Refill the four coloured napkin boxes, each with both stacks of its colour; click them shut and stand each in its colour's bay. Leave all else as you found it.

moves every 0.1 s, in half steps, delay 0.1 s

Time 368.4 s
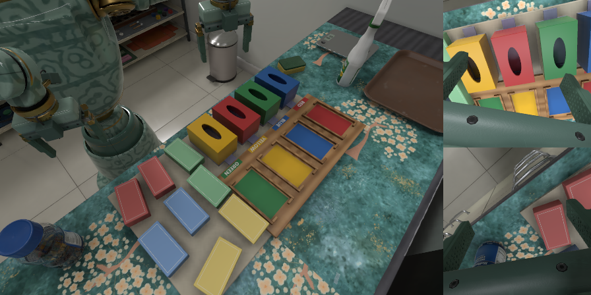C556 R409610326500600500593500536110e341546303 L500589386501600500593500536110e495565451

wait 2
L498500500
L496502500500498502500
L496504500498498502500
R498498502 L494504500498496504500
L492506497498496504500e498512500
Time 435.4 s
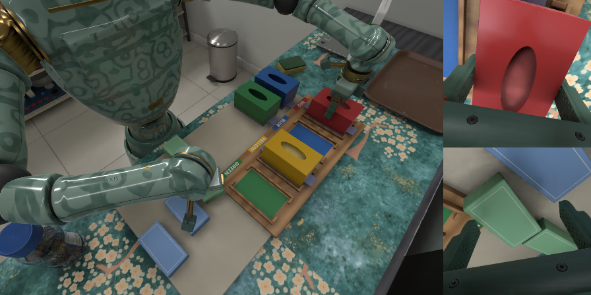C556 R482633310495595531401500484094e413577282 L589634377500600500569500572082e547574436

hold
hold
L498496502
L498474500
L494452502500500500503
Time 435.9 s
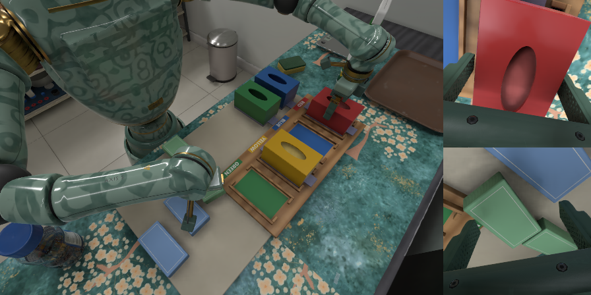C556 R482633310495595531401500484094e413577282 L589633377500600500569500572096e547574436

L473444508
L447448514
L422468523
L406488526
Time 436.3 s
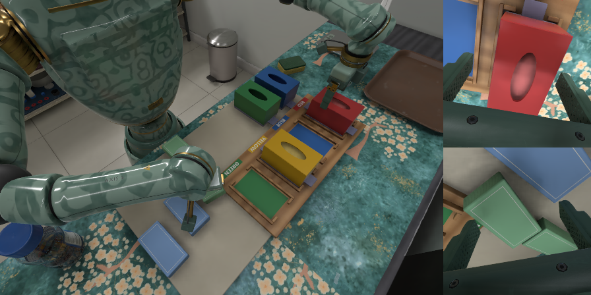C556 R482633310495595531401500484094e413577282 L581621379501600500569500572099e548569442

L400498527
L398500527
L398500527
L398500527
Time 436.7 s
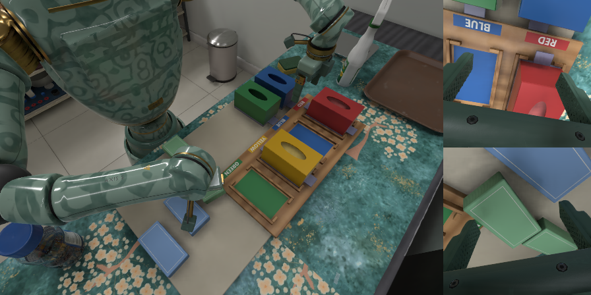C556 R482633310495595531401500484094e413577282 L560621384502600500569499572099e547568455

L398502527
L400508527
L402516525502500504500
L404522526
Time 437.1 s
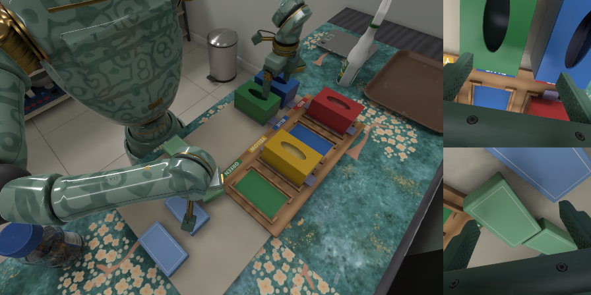C556 R482633310495595531401500484094e413577282 L541622389502600500569499572099e545567462

L422520521
L445512514
L469506508
L490502503
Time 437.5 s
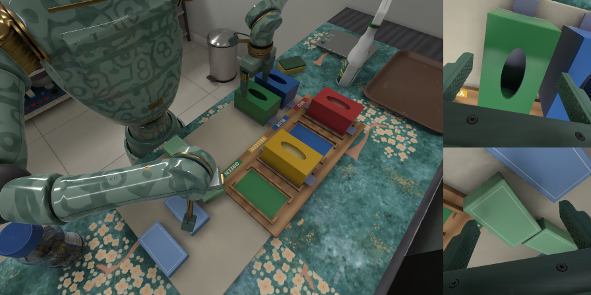C556 R482633310495595531401500484094e413577282 L524626394500600500569499572099e544568463

hold
hold
L513504489
L526512478
L521526481
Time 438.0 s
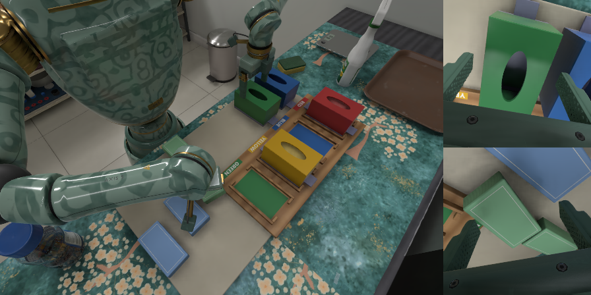C556 R482633310495595531401500484094e413577282 L524626393500600500569500572099e544569462

L513538489
L504540496
L500534500
L500520500
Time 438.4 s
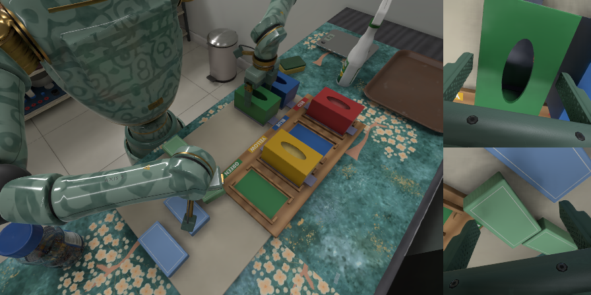C556 R482633310495595531401500484094e413577282 L528633390500600501569500572099e545572460

hold
hold
L498498502498500500476
hold
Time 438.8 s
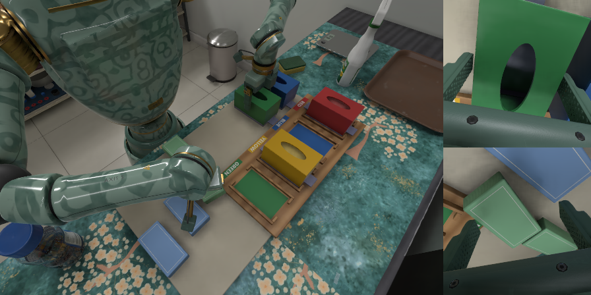C556 R482633310495595531401500484094e413577282 L528636390500600501569500572099e545574460

hold
L500500500
L500496500
L500474500500500500490
L496452496
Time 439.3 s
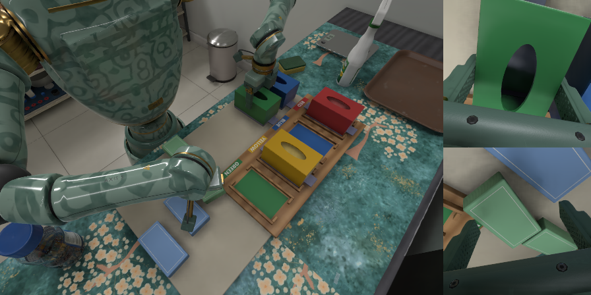C556 R482633310495595531401500484094e413577282 L528636390500600500569500572082e544573460

L474454474
L447466448
L434480433
L429492427
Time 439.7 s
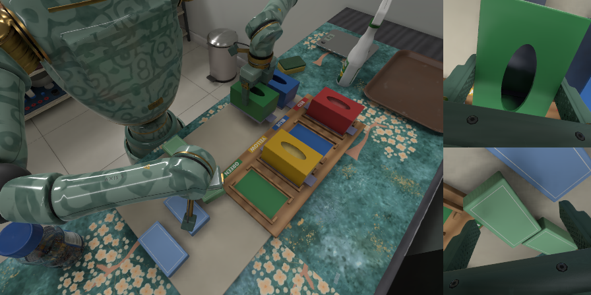C556 R482633310495595531401500484094e413577282 L524628386500600500569500572082e547570452

L429498427500500500500
L429498429
L427498429
L429500429e475506396
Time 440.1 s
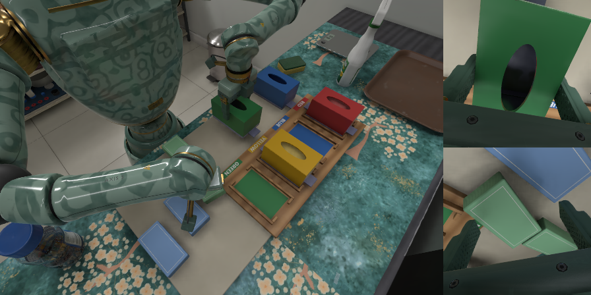C556 R482633310495595531401500484094e413577282 L509627370500600501569499572082e547570428

L432508431
L442518440
L464528466
L487534489
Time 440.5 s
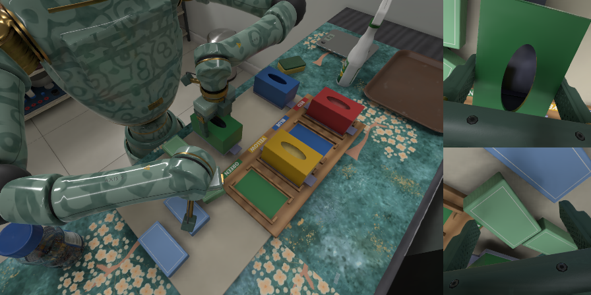C556 R482633310495595531401500484094e413577282 L492629353500600501569499572082e540572407

L498532502
L502524502
L500512500
hold
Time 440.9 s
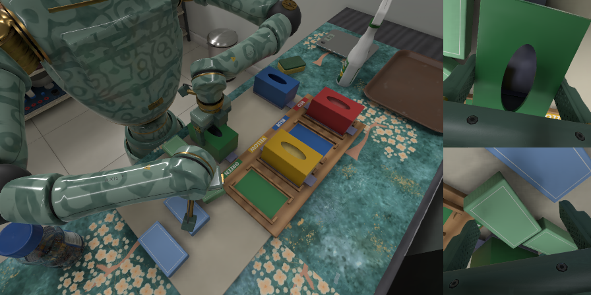C556 R482633310495595531401500484094e413577282 L490636352500600500569500572082e539577406

hold
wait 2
R517498521504496498460
R535498544512490499460
R552500564518486501460
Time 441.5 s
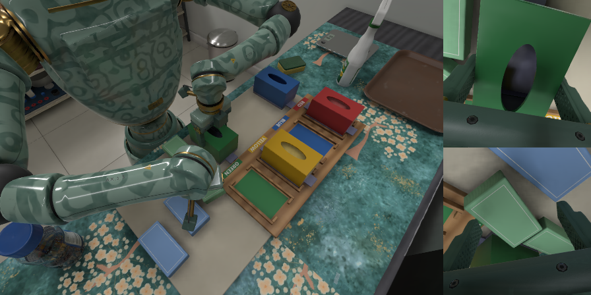C556 R484633311495595532402500483074e415577282 L490636352500600500569500572082e539577406

R563500576522482501460
R567506581522482501466
R565514579522482501500
R557526572522482499500
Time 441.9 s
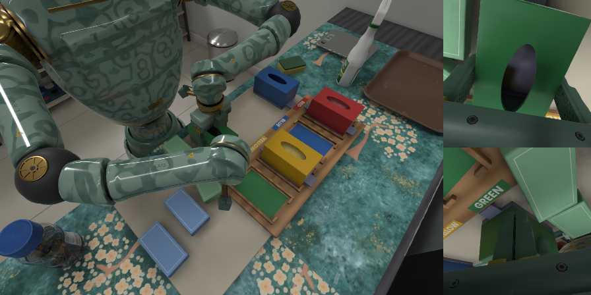C556 R497634327489589545404503471000e431580292 L490636352500600500569500572082e539577405

R546536561518484499500
R523538542510492499500
R503534522504498498500
R495526508
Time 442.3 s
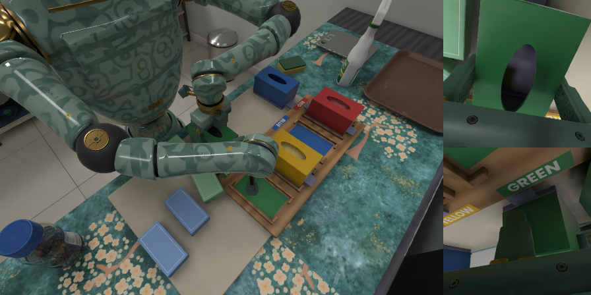C556 R507640340483582555408507461000e444584307 L490636352500600500569500572082e539577405

R496520504 L500498500
L500494502
R500502500 L500488502
L498482500
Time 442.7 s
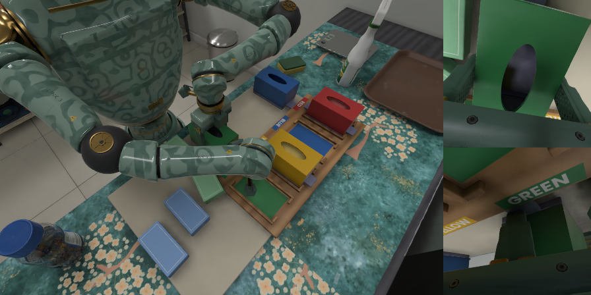C556 R506645341483582555408507461000e444586308 L490636352500600500569500572082e539577406

L498482500
L500484500
L500486500
hold
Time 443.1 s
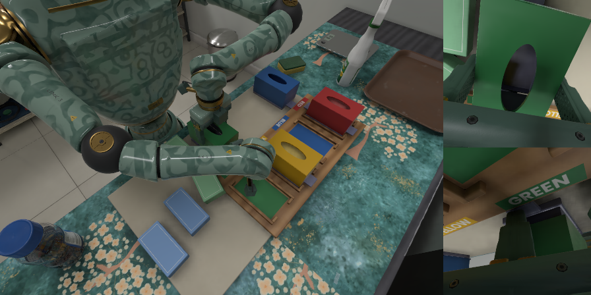C556 R506645341483582555408508461000e444586308 L490633352500600500569500572082e539574405

hold
hold
R498496500 L500496500
R500488500 L500488500
R504472494 L500468502e502484498
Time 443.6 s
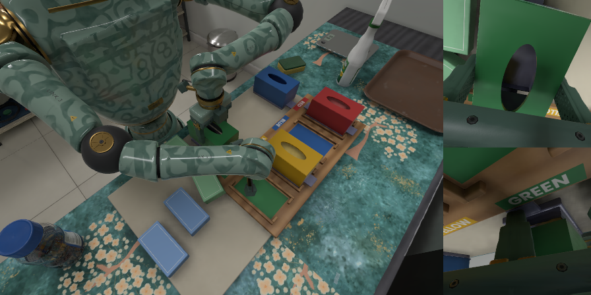C556 R506645341483582555408507461000e444586308 L490632352500600500569500572082e539574405

R505458486498500500500 L500446504
R490448471487500491500 L507428513500502500500
R469446454475500480540 L520422523500504500500
R450464442470500472540e413486416 L539448549502512500500
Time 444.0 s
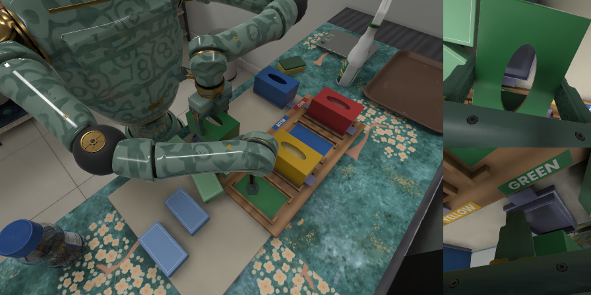C556 R506637338485585551408508461000e442581303 L491621353500600499570501572082e541566406

R440486438466500470540e401498423 L557480570502518500500
R436504436464500470540 L567496579500520500500
R440512438464500471540 L567500581500520500500e520516614
R451514453472500476518 L565500581502522498500e511516611
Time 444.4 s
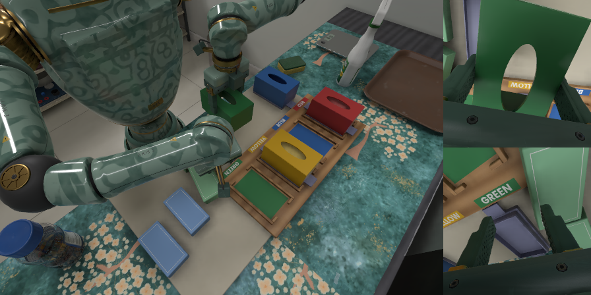C556 R494633324506596528411518458067e421579286 L503614366499600499578501563082e547562424

R466512470481500485500 L565500579502520498500e502512612
R483508485490498493500 L554502566502516500500
L539502549502512500500
L520500525
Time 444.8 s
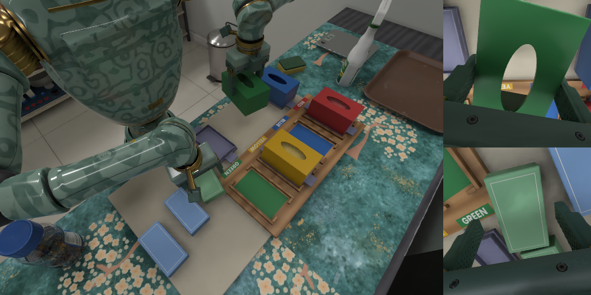C556 R486635316519597512414523455085e408580281 L516614382499600500586501551082e548565447

R498500500
hold
hold
R495506512500502498500
